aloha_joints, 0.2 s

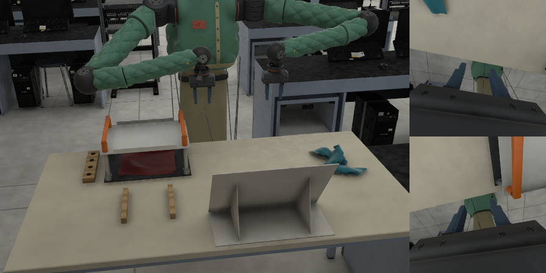R joints 62 39 -79 138 70 -101 94, 469 -59 247, 0 0 -100, 0 -100 0, 50. L joints 77 68 -94 142 74 -83 74, 475 268 247, 0 -1 -100, -1 -100 1, 50. Torso joints 830. Base. Camera 2331 -229 1029, -88 8 -46, 11 99 -2
[1.346, 1.193, -1.648, 2.472, 1.283, -1.455, 1.292, 0.46, 1.074, 0.686, -1.371, 2.403, 1.213, -1.761, 1.644, 0.46, 0.830, 0.000, 0.000, 0.000]

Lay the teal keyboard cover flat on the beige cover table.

[1.346, 1.192, -1.648, 2.472, 1.283, -1.456, 1.292, 0.46, 1.073, 0.687, -1.371, 2.402, 1.213, -1.761, 1.643, 0.46, 0.830, -0.008, 0.035, 0.000]
